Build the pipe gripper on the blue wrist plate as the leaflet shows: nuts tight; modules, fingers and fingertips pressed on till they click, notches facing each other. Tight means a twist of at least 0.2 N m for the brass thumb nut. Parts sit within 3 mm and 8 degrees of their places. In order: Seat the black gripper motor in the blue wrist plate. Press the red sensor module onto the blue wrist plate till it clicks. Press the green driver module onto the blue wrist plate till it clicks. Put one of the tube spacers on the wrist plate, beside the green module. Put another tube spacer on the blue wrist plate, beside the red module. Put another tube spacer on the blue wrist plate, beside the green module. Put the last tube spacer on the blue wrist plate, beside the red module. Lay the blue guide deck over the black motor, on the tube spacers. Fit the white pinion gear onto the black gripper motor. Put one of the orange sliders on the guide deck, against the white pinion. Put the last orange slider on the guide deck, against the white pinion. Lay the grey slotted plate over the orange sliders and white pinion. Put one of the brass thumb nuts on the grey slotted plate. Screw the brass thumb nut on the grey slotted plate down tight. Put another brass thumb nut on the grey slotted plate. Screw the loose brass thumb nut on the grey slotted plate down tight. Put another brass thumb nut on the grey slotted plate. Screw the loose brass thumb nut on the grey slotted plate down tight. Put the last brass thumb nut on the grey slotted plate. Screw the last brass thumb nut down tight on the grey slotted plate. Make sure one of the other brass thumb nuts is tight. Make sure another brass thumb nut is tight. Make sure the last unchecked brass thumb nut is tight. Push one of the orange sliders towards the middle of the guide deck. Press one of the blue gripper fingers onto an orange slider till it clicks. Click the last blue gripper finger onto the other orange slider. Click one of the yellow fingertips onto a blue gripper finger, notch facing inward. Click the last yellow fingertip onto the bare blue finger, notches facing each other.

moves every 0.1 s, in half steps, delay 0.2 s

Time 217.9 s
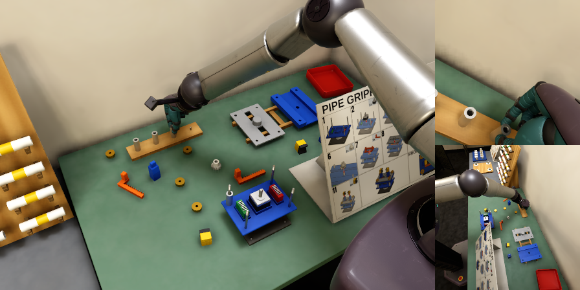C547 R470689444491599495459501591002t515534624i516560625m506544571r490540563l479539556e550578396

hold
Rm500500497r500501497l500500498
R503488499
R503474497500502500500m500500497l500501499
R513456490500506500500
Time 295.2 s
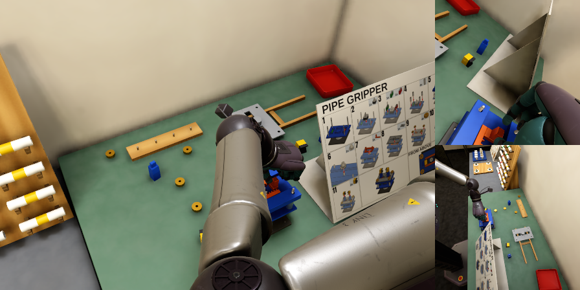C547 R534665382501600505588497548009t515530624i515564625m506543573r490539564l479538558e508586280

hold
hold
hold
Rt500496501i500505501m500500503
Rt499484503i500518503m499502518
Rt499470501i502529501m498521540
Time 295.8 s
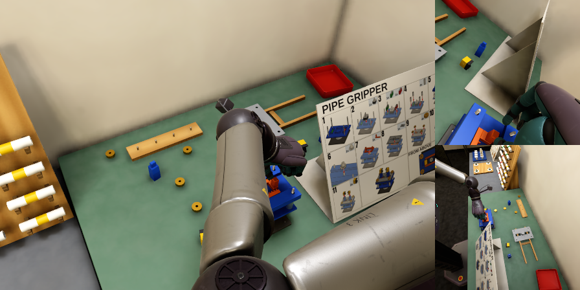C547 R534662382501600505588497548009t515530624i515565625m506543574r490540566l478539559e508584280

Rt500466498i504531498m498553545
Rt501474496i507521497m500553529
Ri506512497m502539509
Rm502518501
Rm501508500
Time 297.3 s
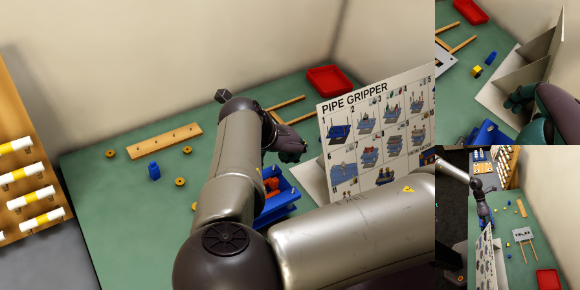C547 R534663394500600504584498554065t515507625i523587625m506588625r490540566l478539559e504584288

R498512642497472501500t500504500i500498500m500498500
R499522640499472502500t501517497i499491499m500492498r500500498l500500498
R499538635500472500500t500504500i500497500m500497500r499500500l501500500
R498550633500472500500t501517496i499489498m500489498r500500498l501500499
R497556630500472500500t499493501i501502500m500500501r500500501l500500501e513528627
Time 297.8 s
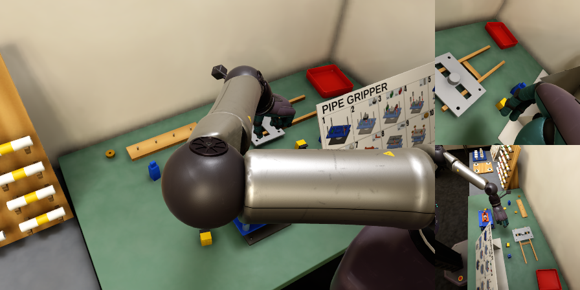C547 R532665421500600501573499569033t516526623i523573625m506574624r490540565l478539558e499583315

R497560628500472500500l500500501e522534628
R498562626499472502500i501505501e528540624
R498560611499476502500e531540606
R498556587499480502500
R500544555
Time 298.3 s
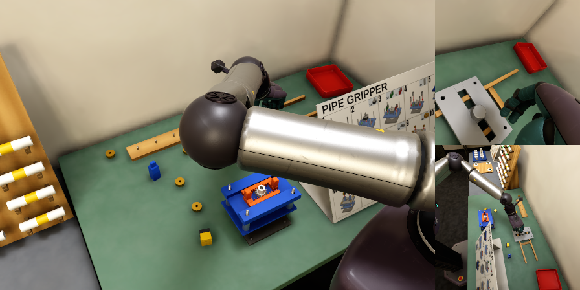C547 R532677447500600500558500581038t515521624i524573625m506573625r490540566l479539559e502588340

R500526529500492500500
R501512512
hold
hold
hold
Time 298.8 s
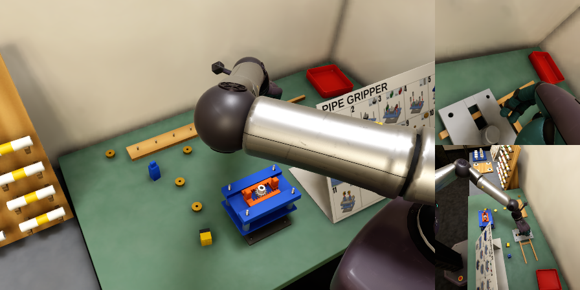C547 R531683456500600500552500585038t515520624i524573625m506573625r490540566l479539559e506594352

R503512499
R503526499502500501500t500501500
R503538499t501506500i500498500m500498500
R503542499t500502500
R503536499t501507499i499497500m500497499r500500499
R503528499t500499500i500499500m500499500r500500501
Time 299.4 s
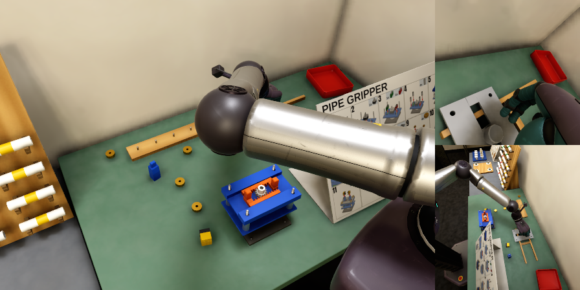C547 R531687456500600500552500586036t515522624i524573625m506573625r490540566l479539559e506596353

Rr500500501
R500508500
hold
Rt500504500i500496500m500496500
Rr500500499
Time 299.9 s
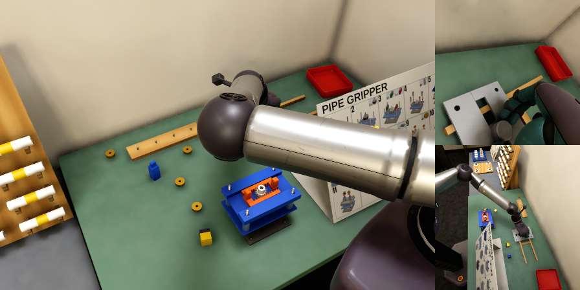C547 R531692456500600500552500585033t515523624i524571625m506571625r490540567l479539559e507600353

Rt500504500i500496500m500495500
Rt500503500i500496500m500496500
Rt500503500i500496500m500495500
Rt500504500i500495500m500495500
Rt500503499i500499499m500499499
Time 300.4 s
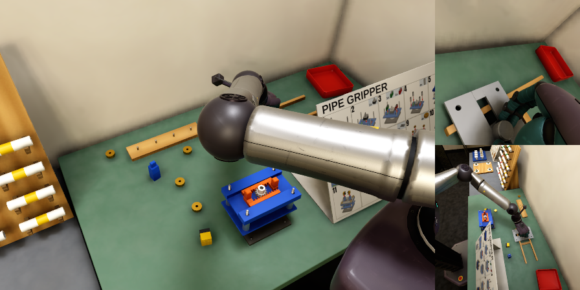C547 R531692456500600500552500585023t515527624i524566625m506565625r490540566l479539559e507600353

Rt501511497i499496499m500497498r500500498l500500498
Rt501518495i498493498m500493497r500500497
Rt501519494i498491497m500491496r500500497l501500497
Ri499490497m500490496r500500497
Rt502518494r500500497l501501498
Rr500500497l500501498
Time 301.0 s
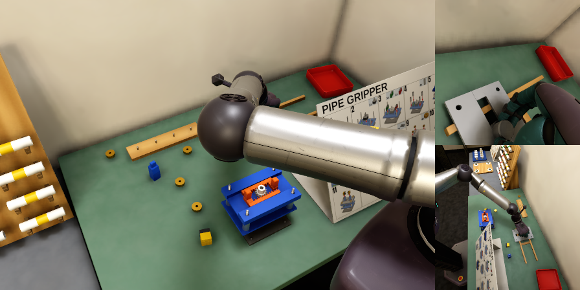C547 R531693456500600500552500585019t515530624i523564625m506564625r490540563l479539557e507600353

Rr500500497l500500498
Rl500500498
Rt501518494i498490497r500501497l500501498
hold
R503494499
R503480493500496500500r499501499l500501499
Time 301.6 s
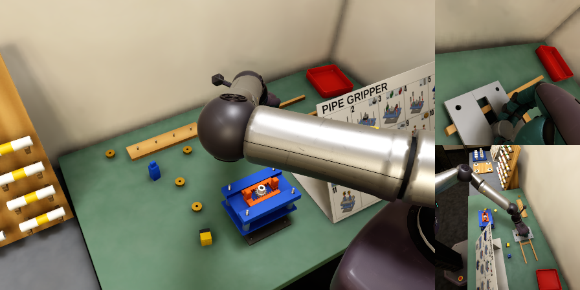C547 R531693456500600500552500585018t516530624i524564625m506563625r490540558l479540553e507600353

R503460484500488500500
R500442461500472500500
R500430436499456502500r500502499l500500499
R499432419499448502500
R503436416498448499500
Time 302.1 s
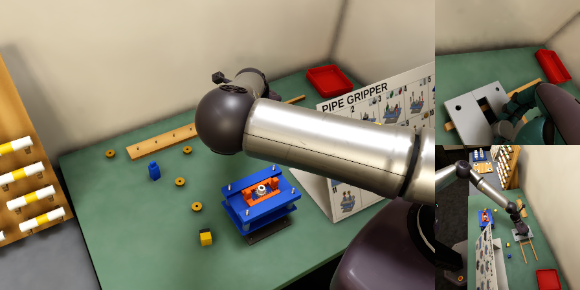C547 R531688454500600501547500588018t516530624i524564625m506563625r490542557l478542552e506593352

R500440417499448497500
R497434413499444497500e679302589
R491422402501436498500
R484418388502428501500
R483422376501424503500
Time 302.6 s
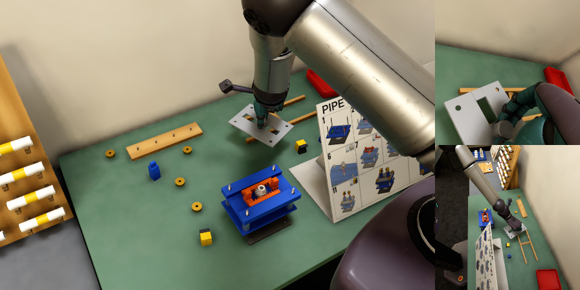C547 R532676438500600499515501599018t515530624i524564625m506563625r490543556l478542551e526549365

R486434369501422503500
R489446364499422502500
R491462358499422502500
R491478354497424501500
R494490353497424501500
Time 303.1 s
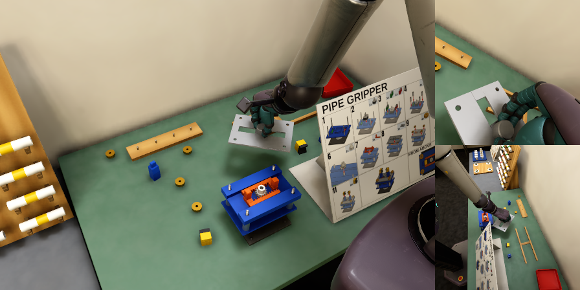C547 R529662415501600501466499594018t515530624i524564625m506563625r490543556l478542551e555526368

R494498353497424501500
R495506369497432501500
R496514395497446501500
R499518429496464500500
hold
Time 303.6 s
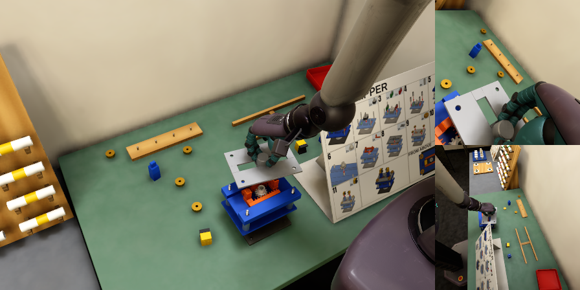C547 R527659387500600502424499565018t515530624i524564625m506563625r490543556l478542551e568522368

hold
hold
hold
hold
hold
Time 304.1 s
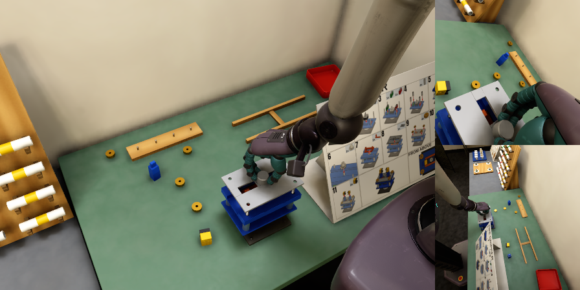C547 R527661379500600500415500552018t515530624i524564625m506563625r490543556l478542551e569524371

R501502498499500502500
R501506498498500504500
R503510499
R503512499
R503514499
R501514498
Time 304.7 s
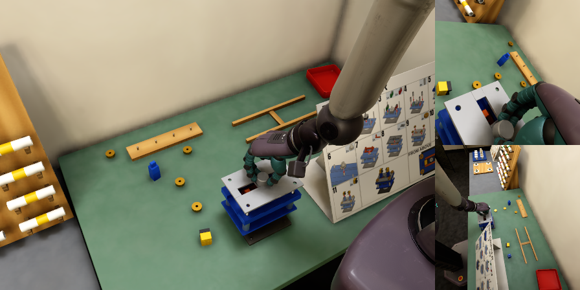C547 R526662379499600499415499552018t515530624i524564625m506563625r490543556l478542551e569525373

R501514498
R503514499
R503514499
R503514499
R503514499
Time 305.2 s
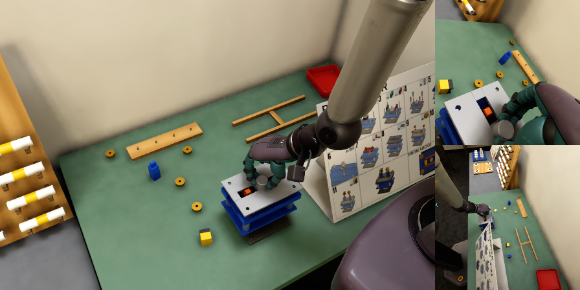C547 R526665378499600499415499552018t515530624i524564625m506563625r490543556l478542551e568528376

R503514499
R503514499
R501510498
R501508498
R501506498
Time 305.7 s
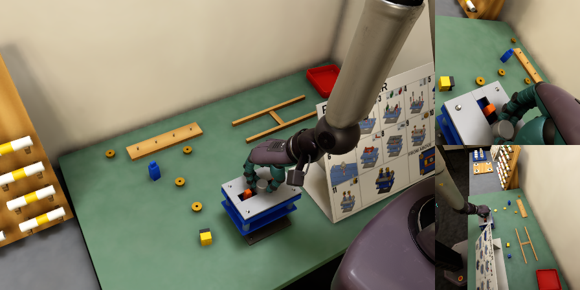C547 R527668378499600499415499552018t515530624i524564625m506563625r490543556l478542551e566531379

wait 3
Rt502513496i499493498m500493498
Rt500504499i500498499m500498499
Rt500499500i500501500m500501500
Rt500497500i500503500m500503500
Rt500495500i500505500m500505500
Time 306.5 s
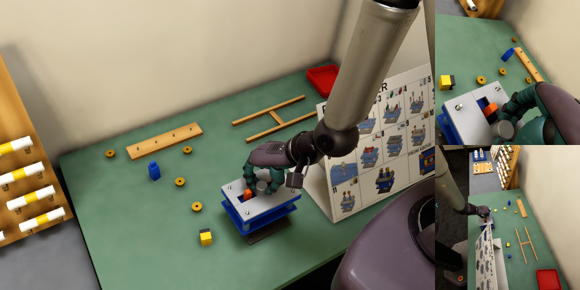C547 R527670378499600499415499552021t516529624i525565625m506564625r490543556l478542551e566532380

Rt500494500i499506500m500506500r500499502l500499501
Rt499494500r500498506l501498505
Rt499494500r500498504l501499504
R503498499t499496501r500498506l500500504
R503484499r500499505l500499504
R503470499t500500501r500499505l501499504
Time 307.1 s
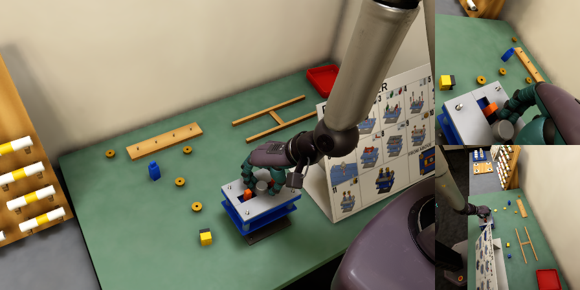C547 R527670378499600499415499552034t515522624i524571625m506571625r490541560l478540555e566532380

R503458499t501507499i500497500m500497500r500500501l501499502
R501456498t500502499i500499500m500500501r500500501l501500501
R501468498t500501500m500501500l500500501
Ri500501500
hold
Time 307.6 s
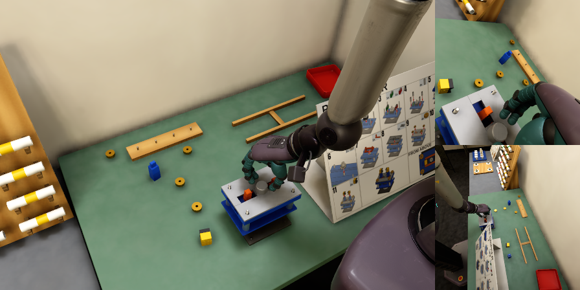C547 R527665378498600499415499552031t515524624i523570625m506570625r490540565l479539559e568527375

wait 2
Ri500501500
Rt500495501i500506502m499495498
Rt500484501i497518502m499481485
Rt500473500i496525500m499474468
Rt500472498i495526497m500479460
